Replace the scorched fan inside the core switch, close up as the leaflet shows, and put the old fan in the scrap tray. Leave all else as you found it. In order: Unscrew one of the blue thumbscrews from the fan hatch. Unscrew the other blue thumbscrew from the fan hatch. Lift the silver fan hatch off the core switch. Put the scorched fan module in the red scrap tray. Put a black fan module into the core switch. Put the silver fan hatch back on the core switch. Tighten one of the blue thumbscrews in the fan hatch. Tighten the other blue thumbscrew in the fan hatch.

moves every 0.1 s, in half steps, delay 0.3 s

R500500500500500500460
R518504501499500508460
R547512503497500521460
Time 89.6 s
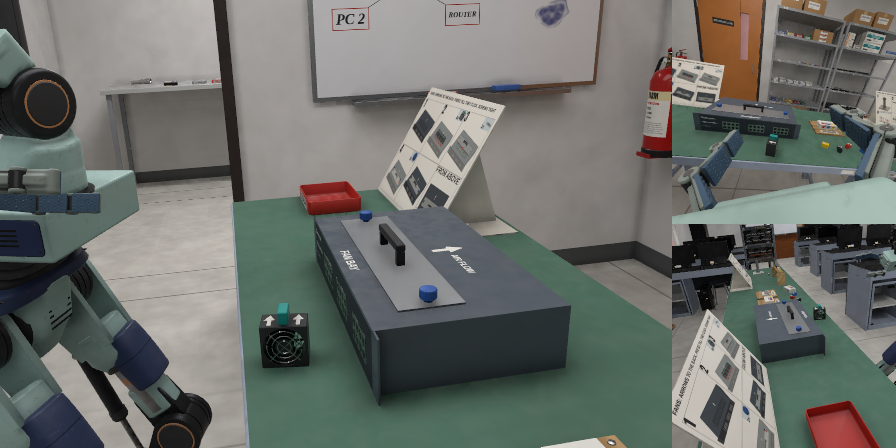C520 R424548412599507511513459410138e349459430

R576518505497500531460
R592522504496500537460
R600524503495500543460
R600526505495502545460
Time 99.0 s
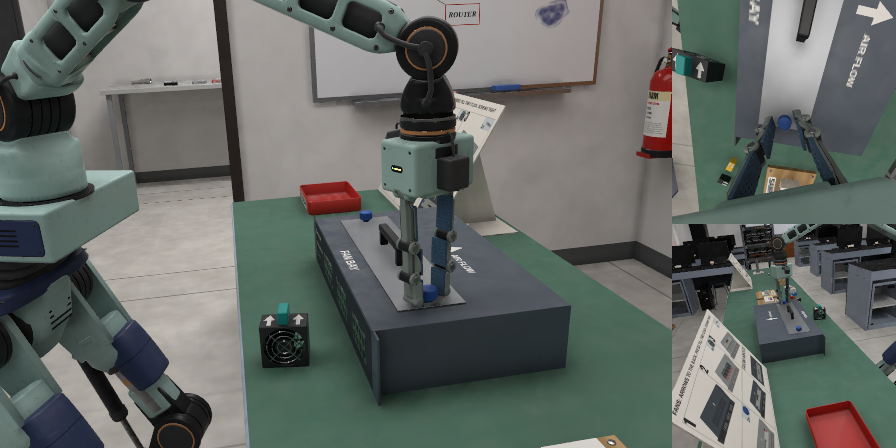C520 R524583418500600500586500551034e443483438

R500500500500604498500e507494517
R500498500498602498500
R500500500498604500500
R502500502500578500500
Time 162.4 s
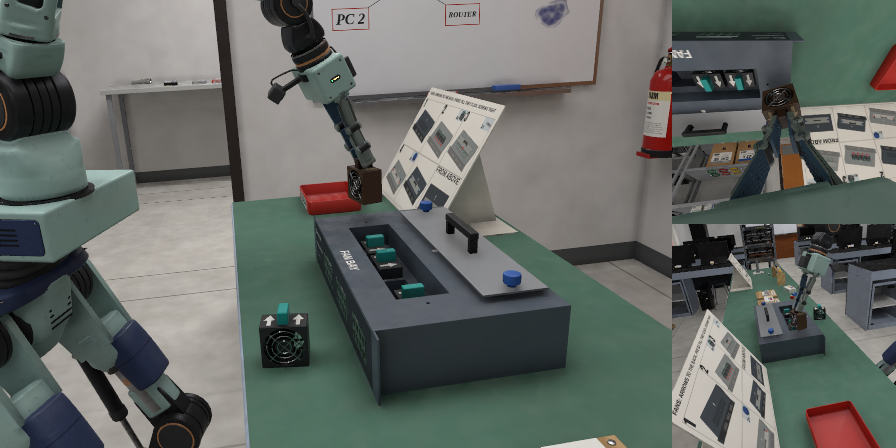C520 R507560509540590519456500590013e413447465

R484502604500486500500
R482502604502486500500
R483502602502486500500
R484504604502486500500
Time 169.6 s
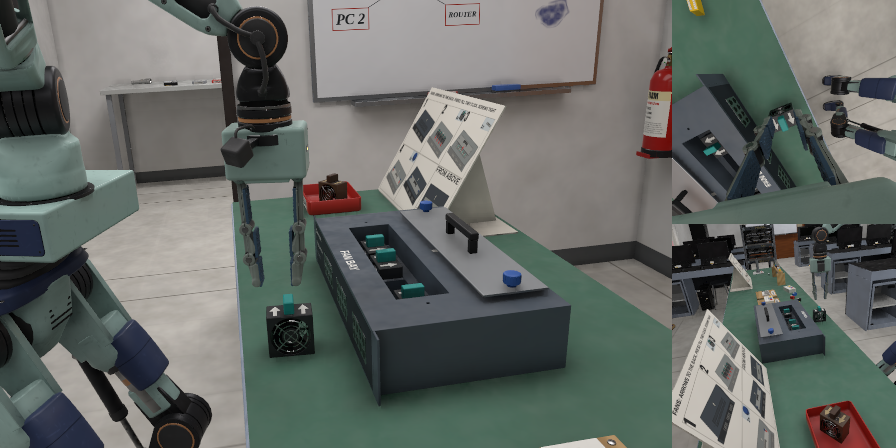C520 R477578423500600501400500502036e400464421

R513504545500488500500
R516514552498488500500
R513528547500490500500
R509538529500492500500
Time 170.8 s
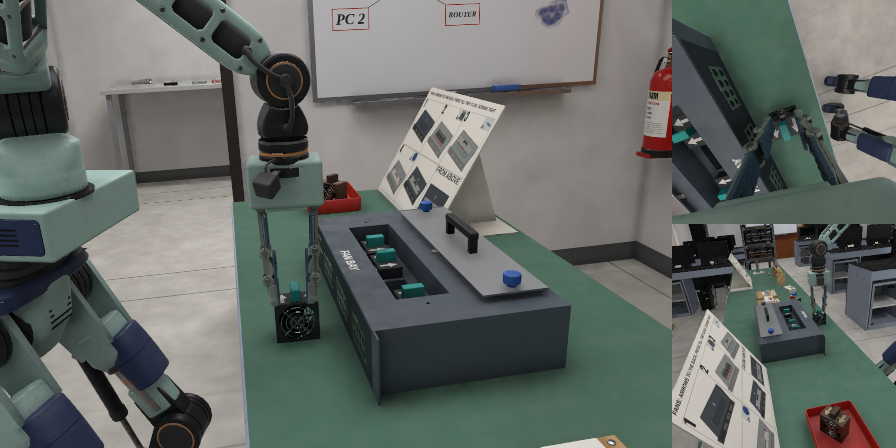C520 R480590435500600500400500492036e411468422

R503500518500494500500
R503500520500494500500
R503502518500494500500
R502502512
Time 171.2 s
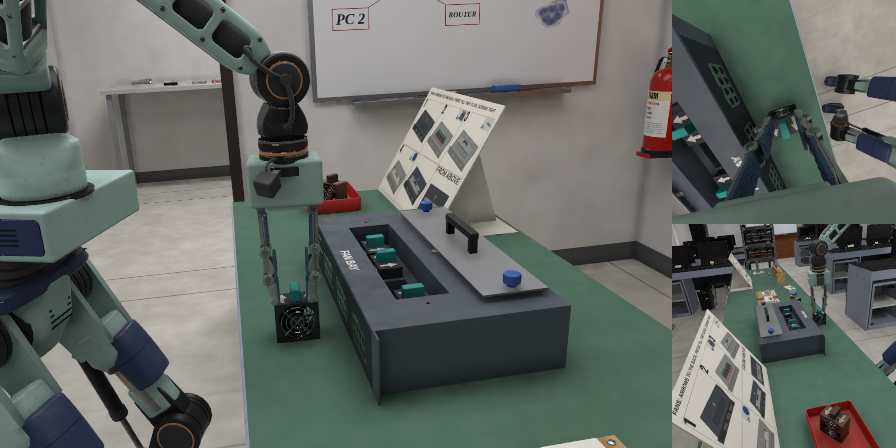C520 R480590437500600500400500490036e411468422

hold
hold
R500500500502500500464
hold
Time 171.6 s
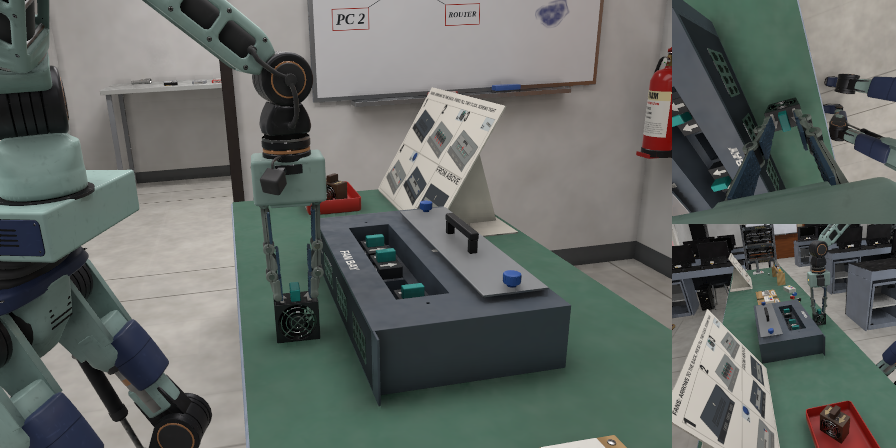C520 R481590440500600500401500487036e412467423

R500500500500500500500
hold
hold
hold
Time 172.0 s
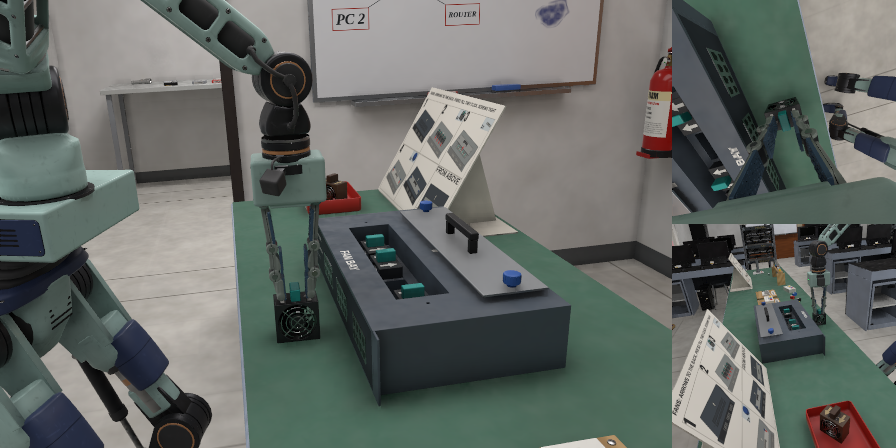C520 R481590440500600500401500487021e412468423

hold
hold
R500472500500502500500e484490502
R500444500500504500500e473478508
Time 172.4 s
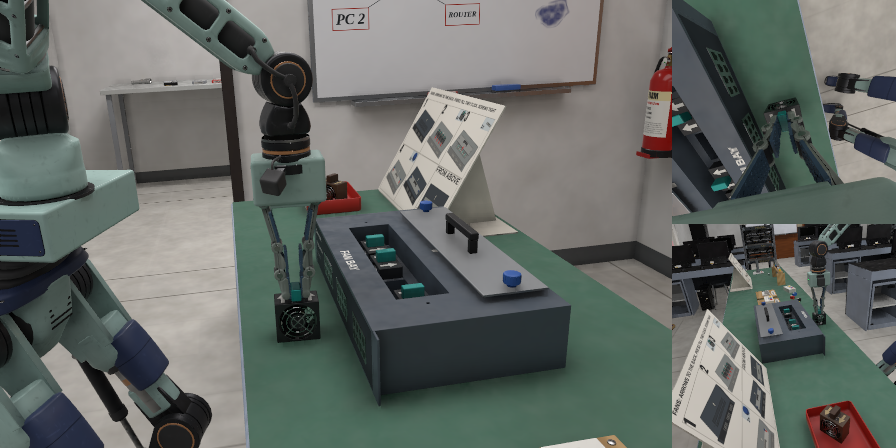C520 R481590440500600500401500487013e412468423

R498418500500508500500e465466520
R500404500500514500500
R504396499500520500500
R510400502500526502500
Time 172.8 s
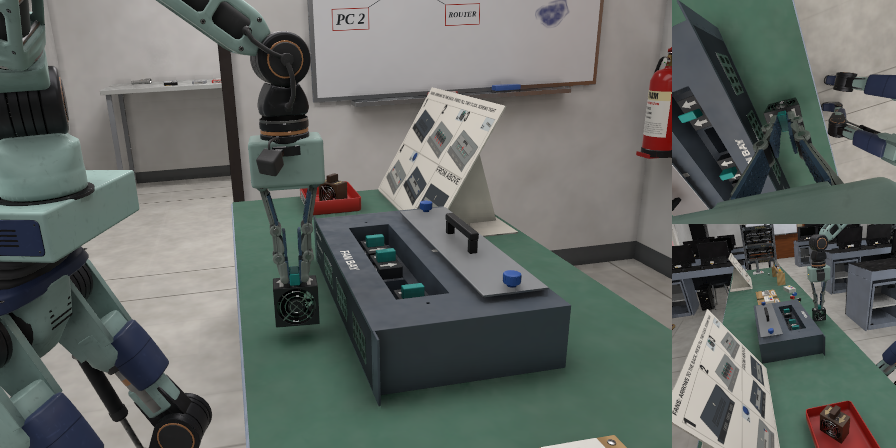C520 R481582440500600500401500489013e409465424

R530432510500542502500
R551470514500558500500
R563494517500564500500
R565502516500566498500
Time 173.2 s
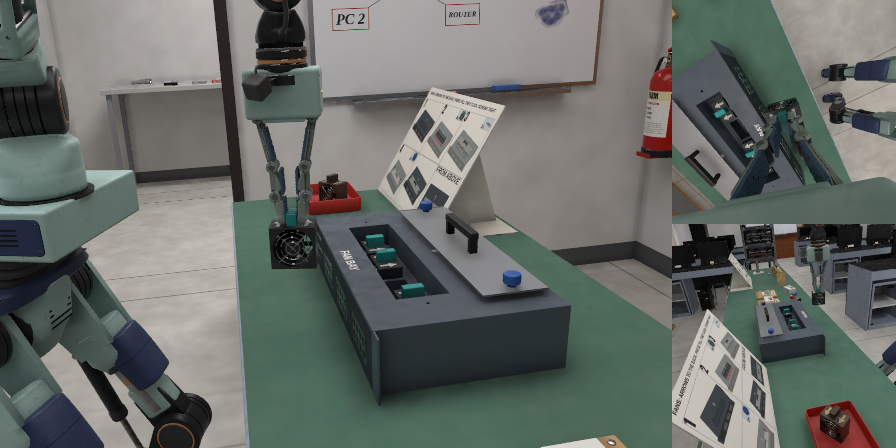C520 R483560441500600500401500513013e403455433

R563506517500566498500e554520510
R561508517500566498500
R563512515500564498500
R563512517500564498500
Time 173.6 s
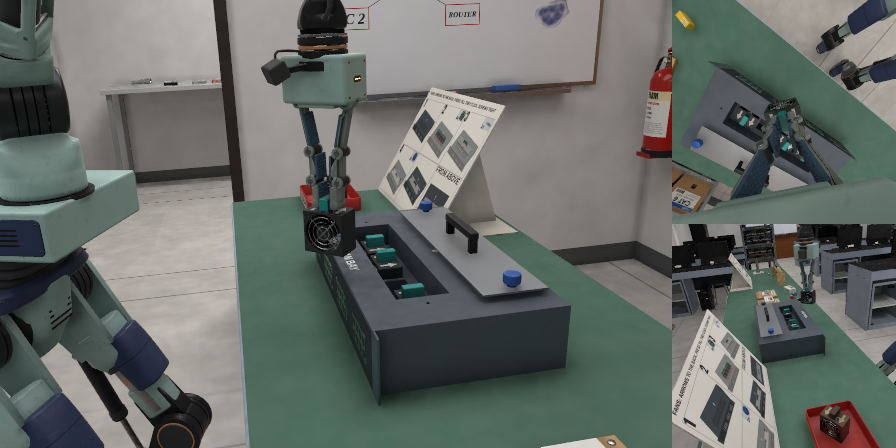C520 R497560444499600501419499559013e415459436

R561512517500562498500
R555512516500558498500
R544510511500548498500
R531508507500534498500
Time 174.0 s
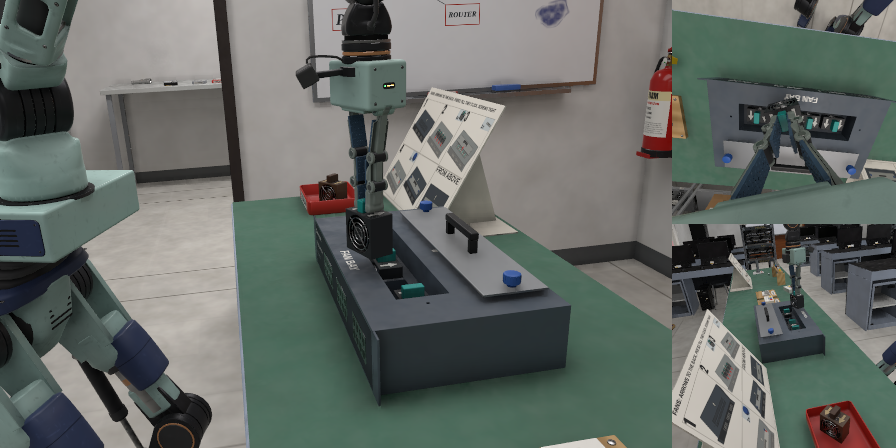C520 R511562448499600501456499590013e428465441

R517504503500518498500
hold
hold
hold
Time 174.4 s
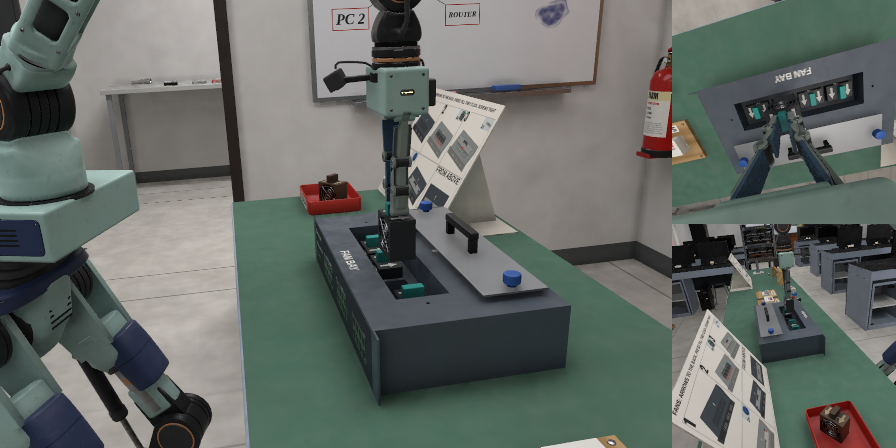C520 R518565450500600501481499598013e434468443

R498518500
R496538501
R498548500
R500544500e510518488
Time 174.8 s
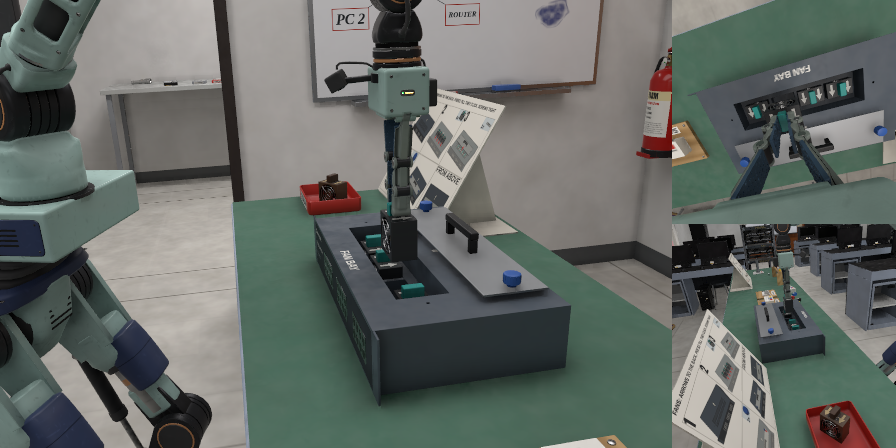C520 R518565450500600501482499598013e434468444

R500534500
R498524500
R498516500
R500512500
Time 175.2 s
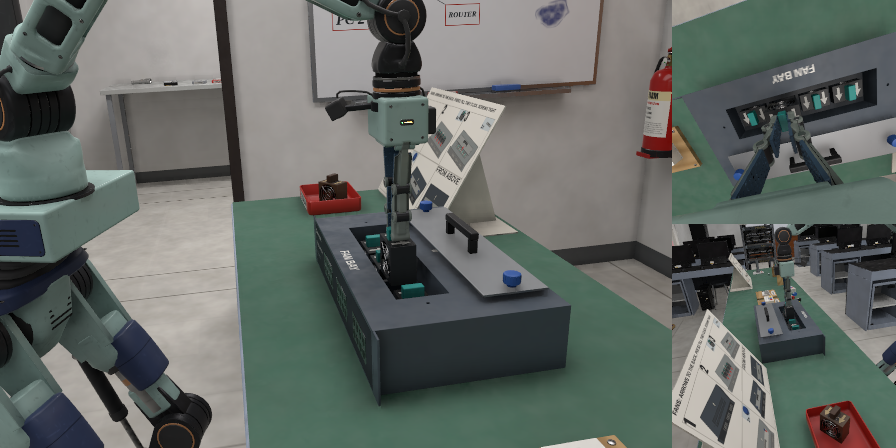C520 R518575450500600501482499598013e436471442

R502512500
R500514500
hold
hold
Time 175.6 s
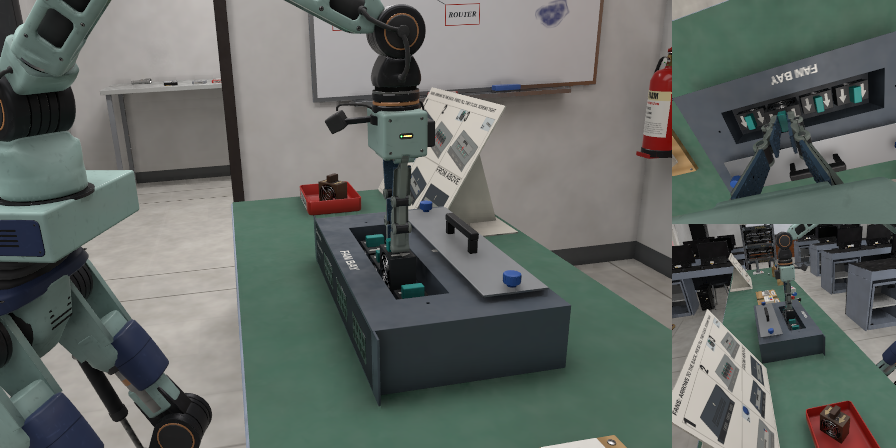C520 R518579450500600501482499598013e438473441

hold
R500512500
R500526500
R500530500
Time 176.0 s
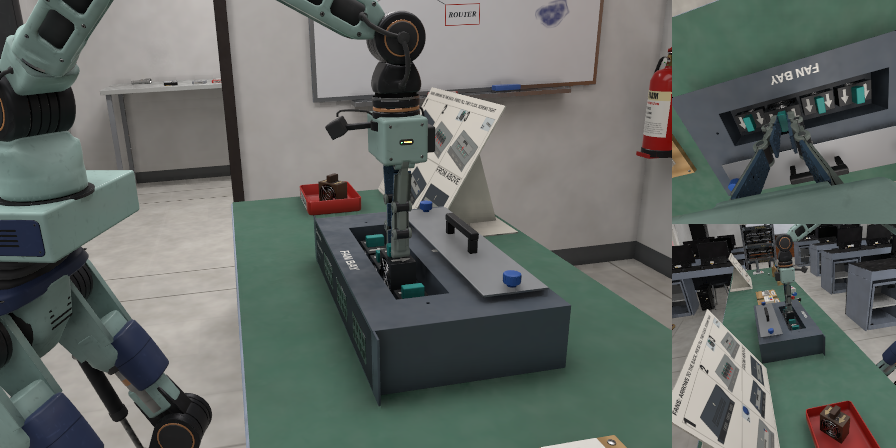C520 R518580450501600501482499598013e438473441

R500528500
R500530500
R500528500
R500530500
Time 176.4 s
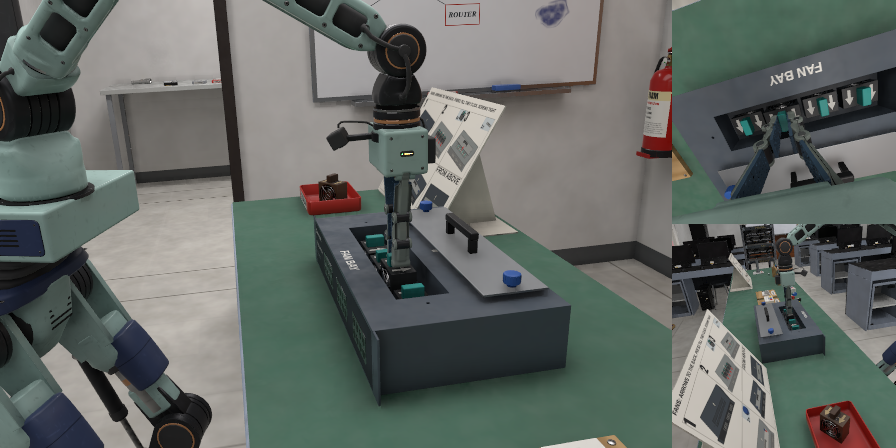C520 R518585450500600501482499598013e439475441

R500524500
R498520500
R500518500
hold
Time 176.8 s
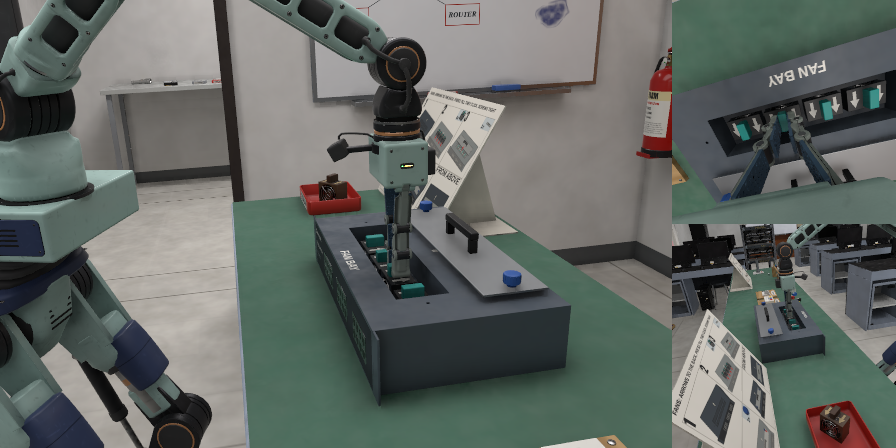C520 R518588450500600501482499598013e441477441

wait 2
R500508500
R500502500
R500498500
hold
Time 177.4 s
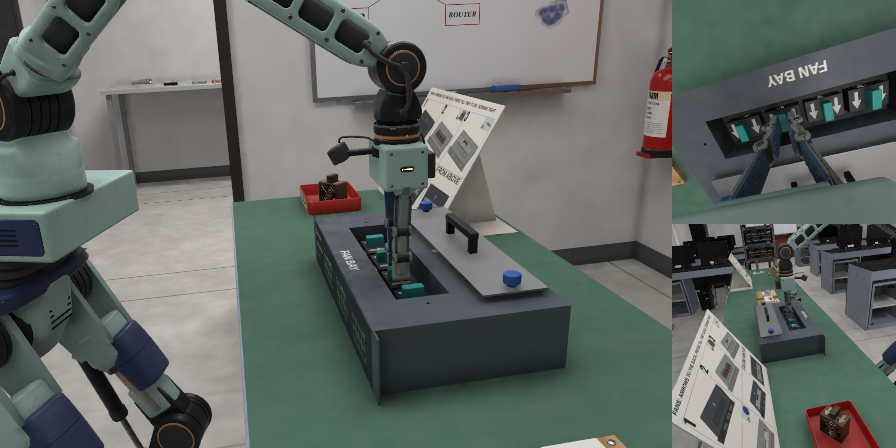C520 R518589450500600501482499598013e441478441

R500496500
hold
hold
R500498500
R500502500500500500516
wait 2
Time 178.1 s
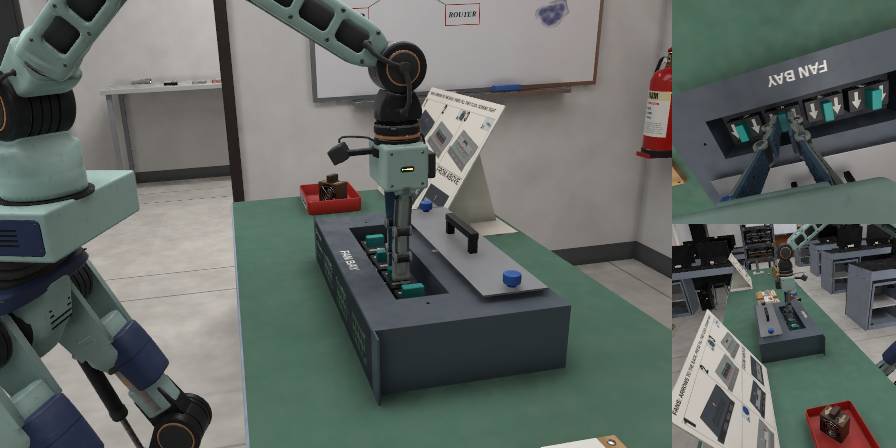C520 R518589450500600501482499598013e441477441

hold
R500496500
R500476500502500498500
R502452502501500496540
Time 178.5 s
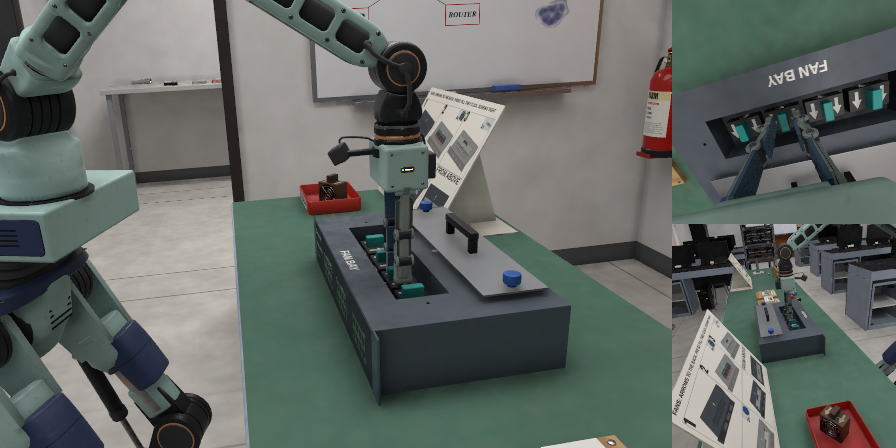C520 R518589450500600501482499598029e441477441

R511434506501500492540
R527430516502500486540e474470502
R549442529504500475540
R564464537505500467540
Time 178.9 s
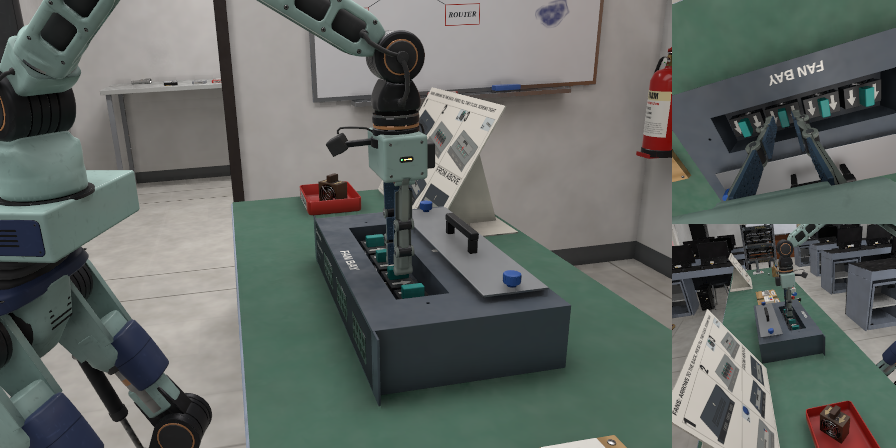C520 R518584450502600501482499598032e439474441

R569484540506500463540
R567494540506500463540
R551498531505500469500
R538500522505500477500
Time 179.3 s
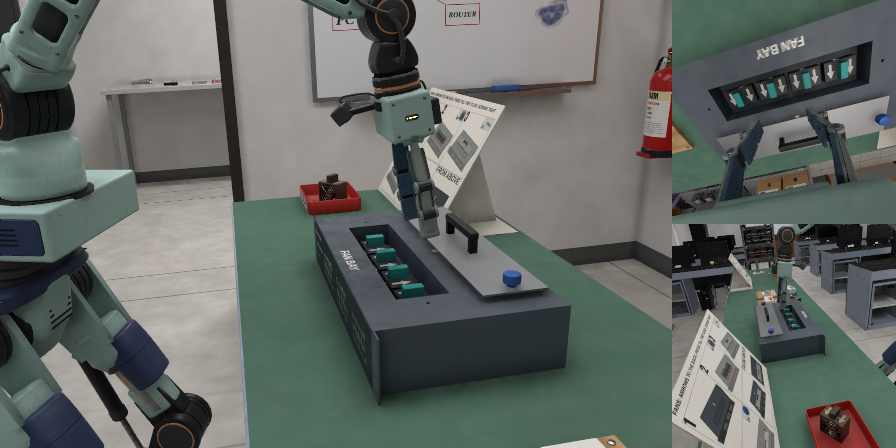C520 R528572456519598504482500598084e434469442

R518500509502500488500
R505500503
hold
hold
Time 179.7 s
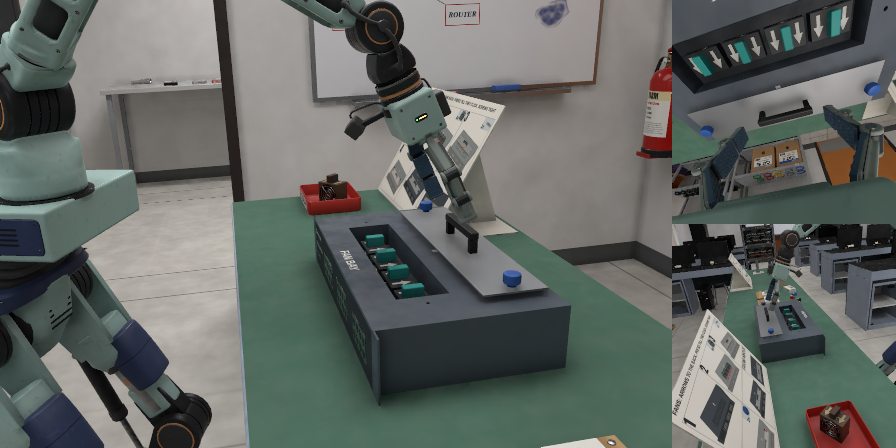C520 R540571463541591507482500598124e434467444

R510526500
R518548501
R523554505
R517544503
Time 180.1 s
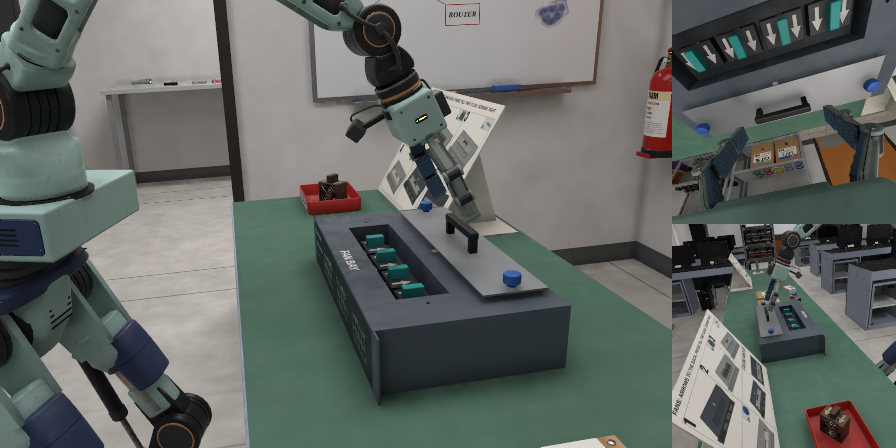C520 R540571463543590508482500598124e433467444

R509526503
hold
hold
hold
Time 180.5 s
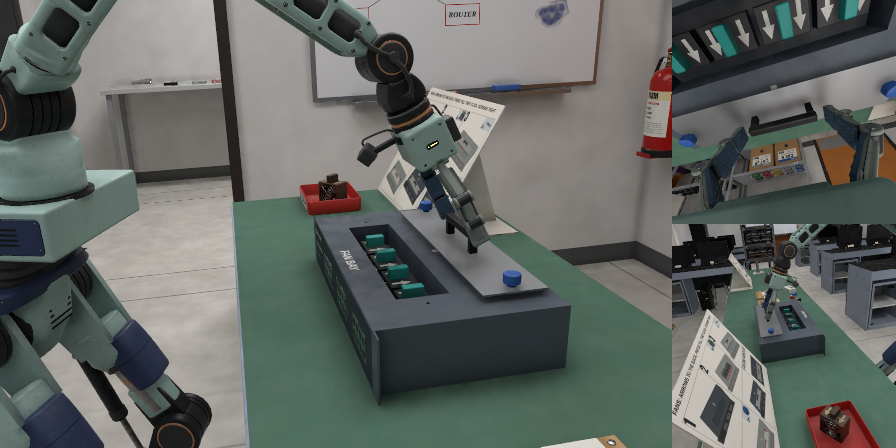C520 R545582464542590508482500598124e440474444

R500500502500502500464
hold
R500500500
hold
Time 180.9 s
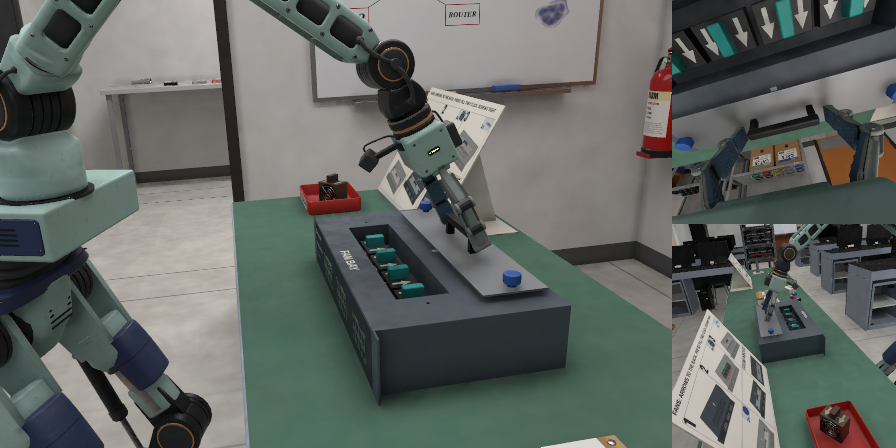C520 R545582464543590508482500598124e440474444

hold
hold
hold
hold
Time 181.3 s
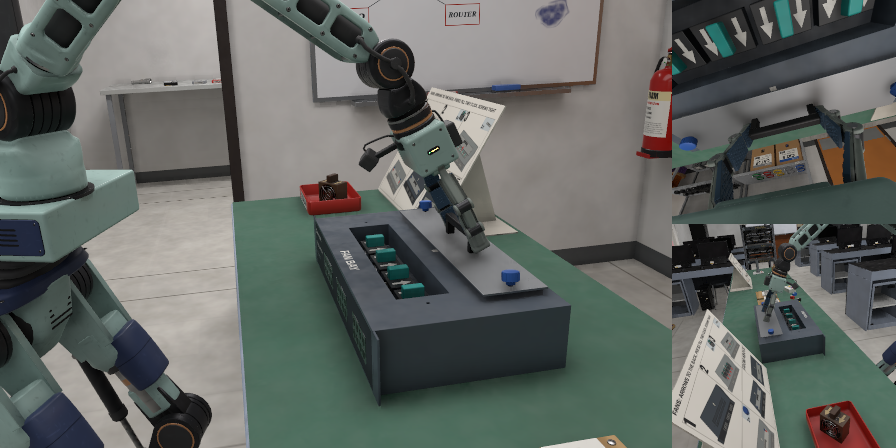C520 R545582464543590507483500599103e440474445

hold
R500492500
R496482499
R471474494
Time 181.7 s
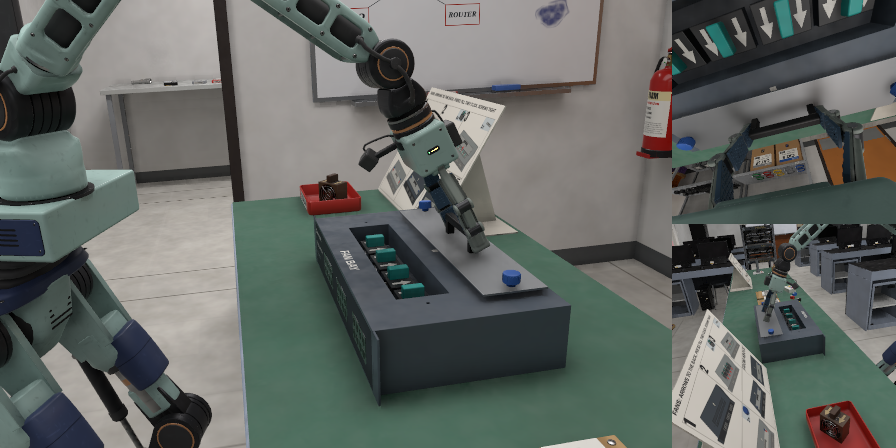C520 R545582464543590507483500599102e440474445

R440474489
R414480483
R402492483
R413500485e441464487
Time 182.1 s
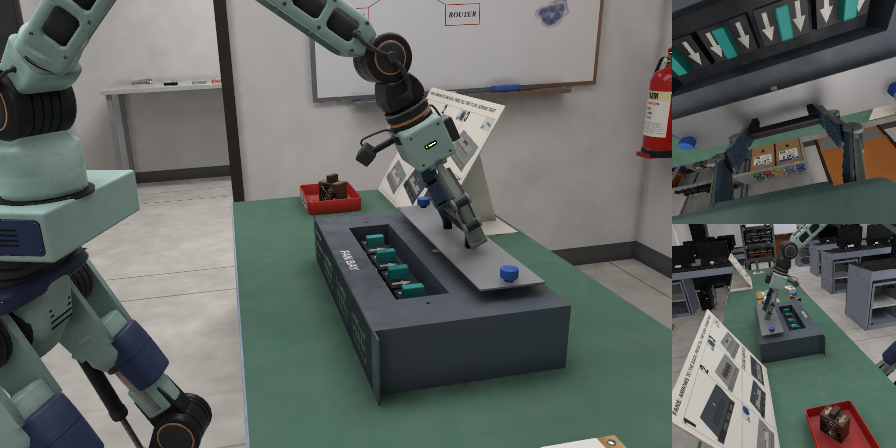C520 R542579464542590507483500599102e438471445

R433504488e458478488
R460516492e483492495
R486522498e504504497
R496516501e508506499
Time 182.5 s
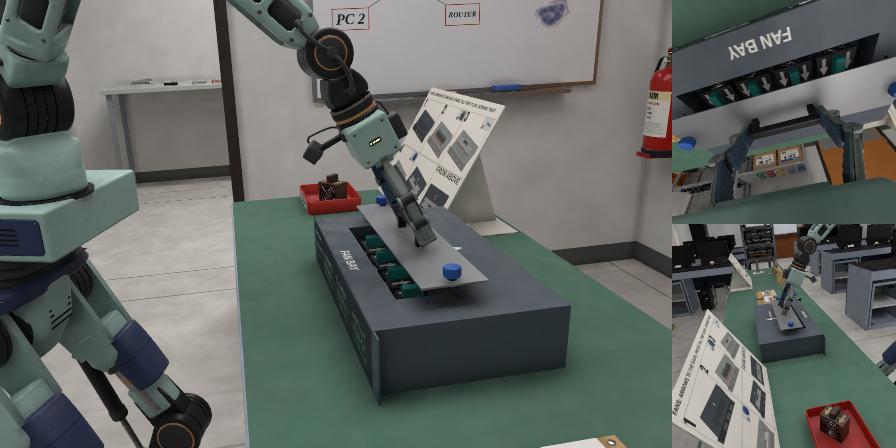C520 R523577460544590507483500599102e424460443

Re502502500
hold
hold
hold
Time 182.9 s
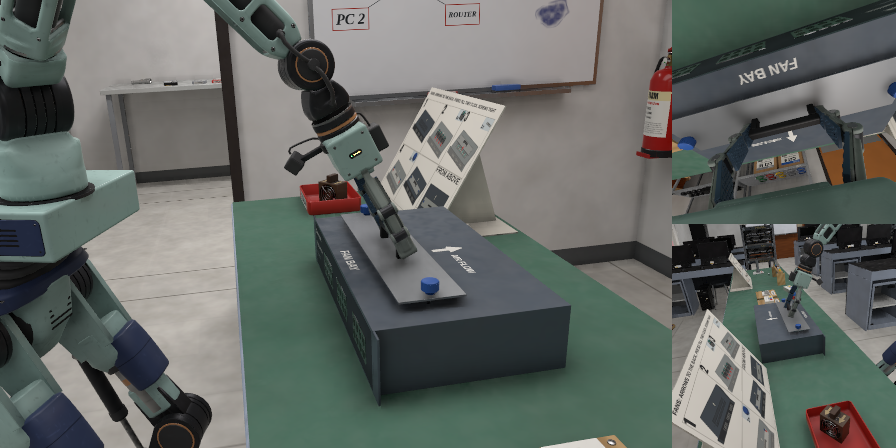C520 R518581459543590507483500599102e422460443

R498498498
R497498496
hold
hold
hold
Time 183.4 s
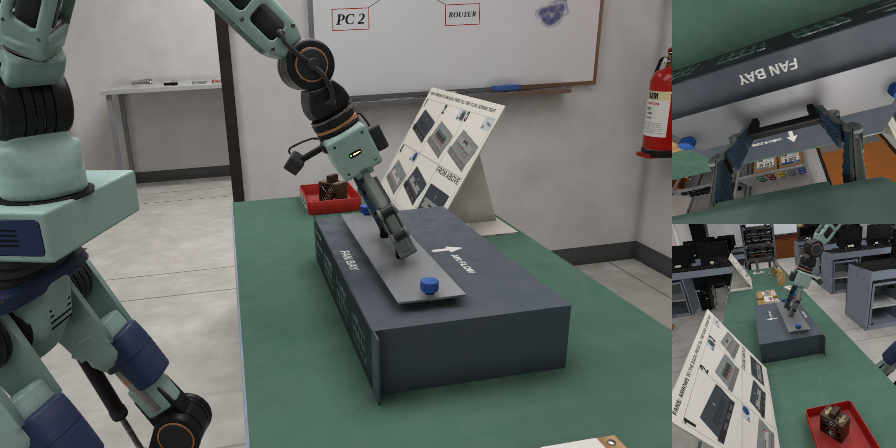C520 R518581459543590507483500599102e422459443

R500502500
R500504500
R498504500
R498502500
hold
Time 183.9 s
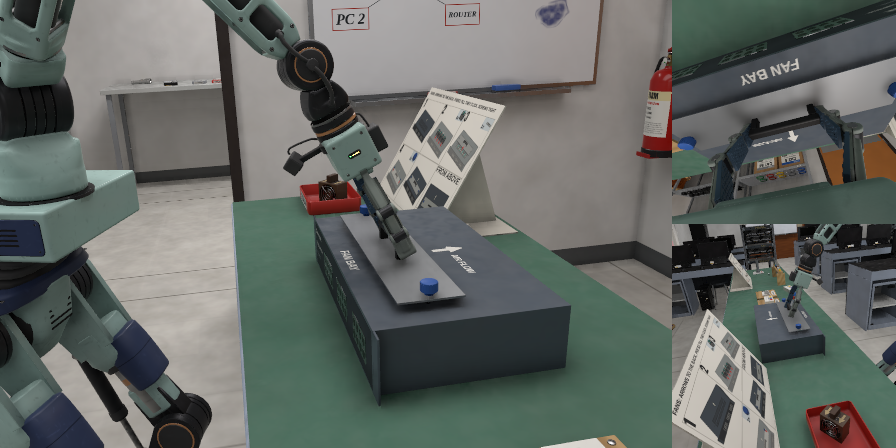C520 R518581458543590507483500599102e423460442

hold
R500494500
R500490500
hold
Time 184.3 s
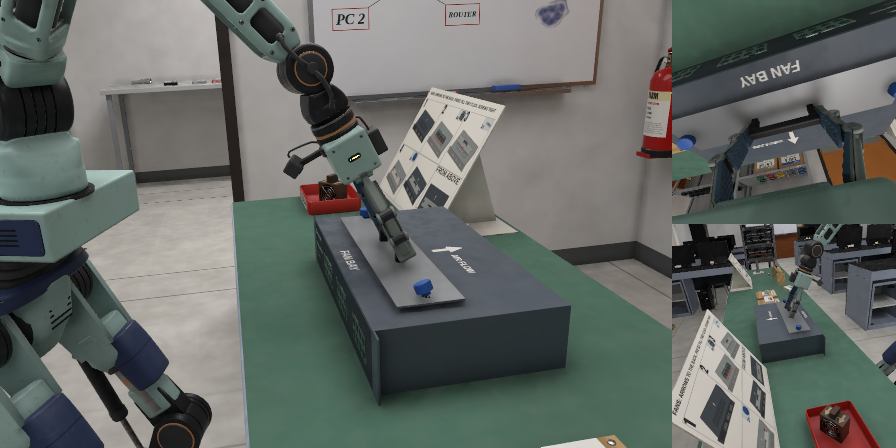C520 R517582458543590507483500599102e423460442

R498496500
hold
hold
hold
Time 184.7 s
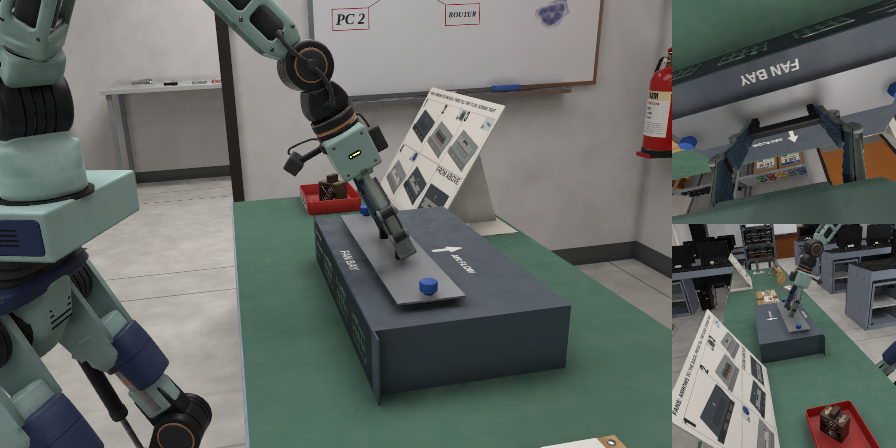C520 R517581458543590507483500599102e422460442

R500500500
R500502500
R500502500
R500502500
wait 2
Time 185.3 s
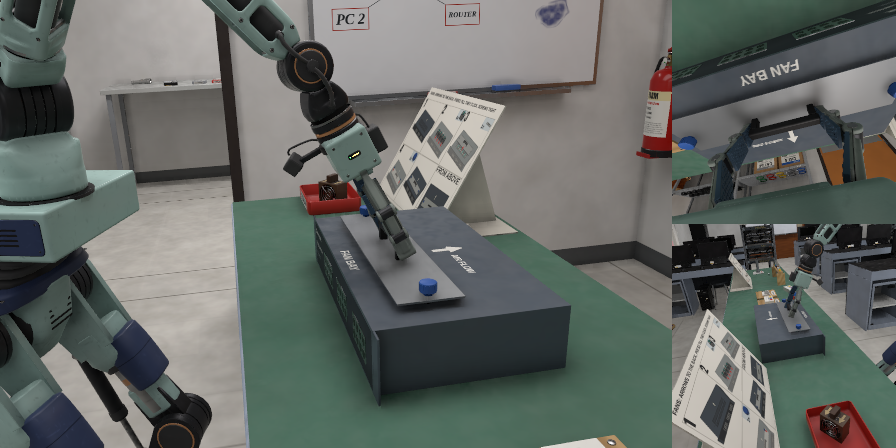C520 R517581459543590507483500599102e422460442

R498498500
hold
hold
R500500500
R500504500
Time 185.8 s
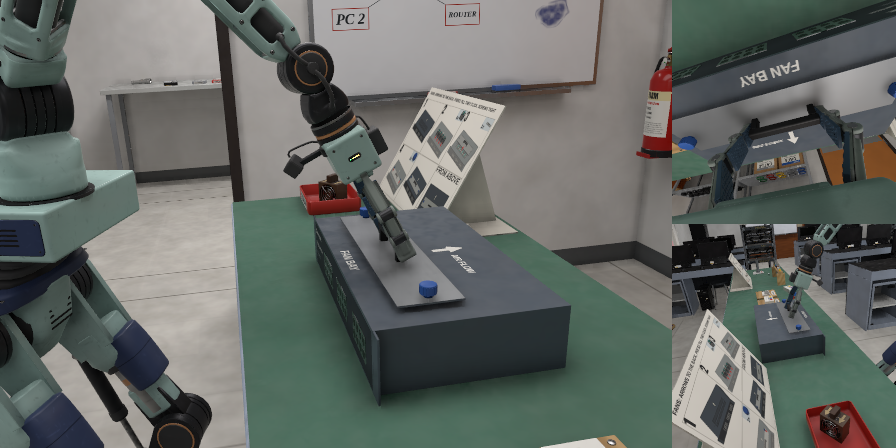C520 R517582459543590507483500599102e423460442

R500506502
R500506502
R500504502
R500502500
R498502500
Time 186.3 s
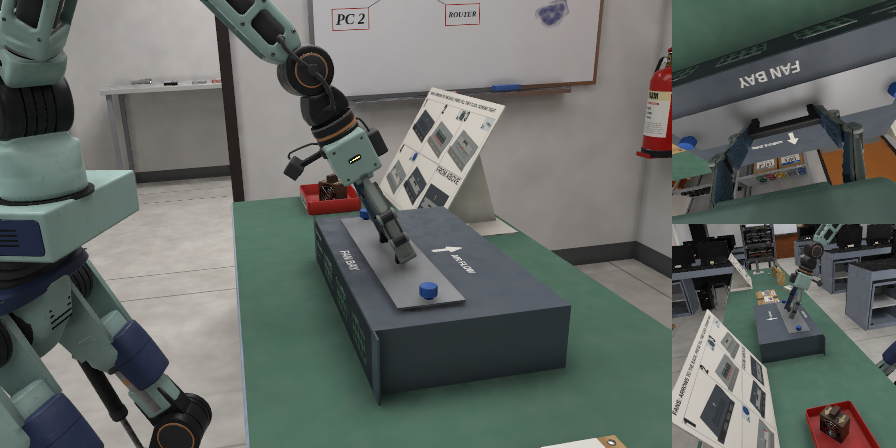C520 R517583459543590507483500599102e424460443

hold
hold
hold
R500500500498500500519
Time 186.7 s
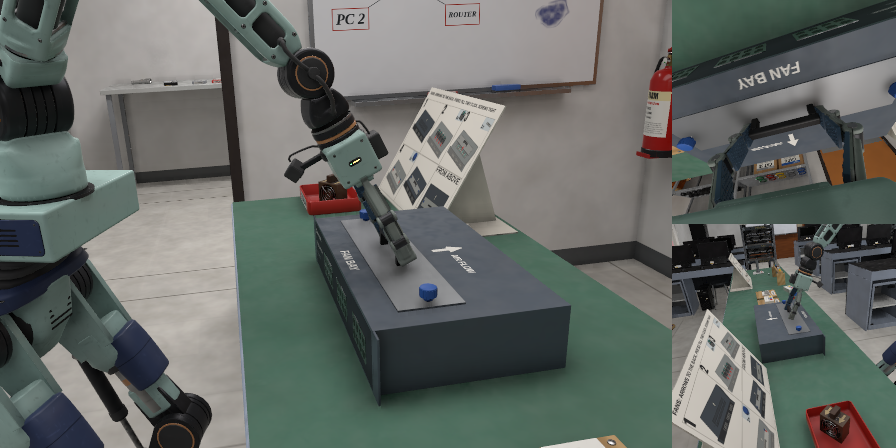C520 R518584459543590507483500599103e424460443

hold
R500500500500500500500
R500500500
R500496500
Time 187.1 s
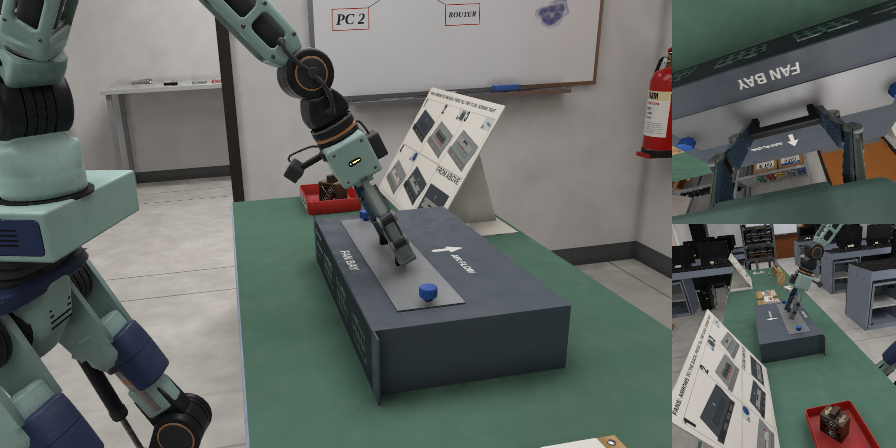C520 R517584459543590507483501599105e424460443

R500468500498496500500
R498440502494490503500
R495436521489474506500
R494448541481458509460
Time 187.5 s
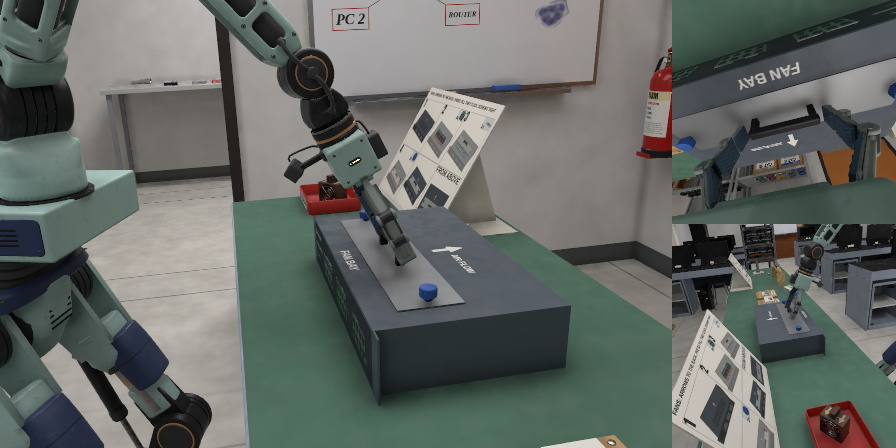C520 R517583459543590507483500599122e424460443

R492468554476446514460
R489488562476438516460
R490500564478436516460
R489500560478436516460
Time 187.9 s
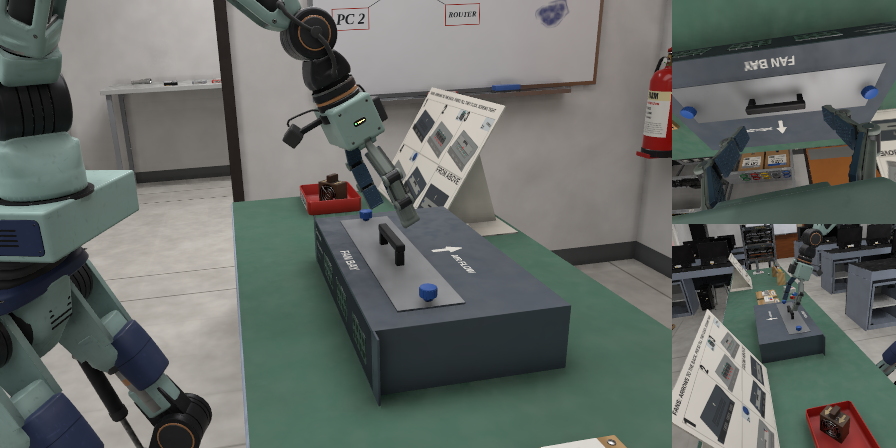C520 R517571463538592507464508593120e418457443

R489500560480434515460
R489502560484434515470
R489508560486432516500
R489512558489434518500
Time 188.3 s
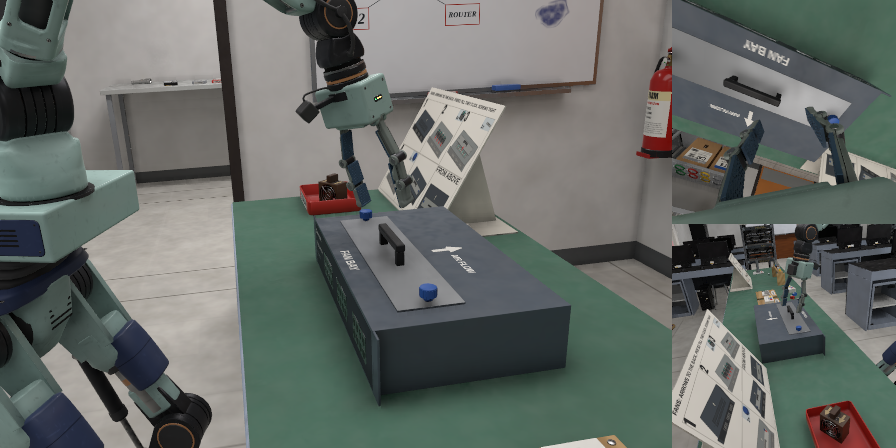C520 R514569477524597504424516563068e424460445

R491518558491436518500e552544506
R490520554492438515500e550544508
R492518542496452511500
R495514531497466509500
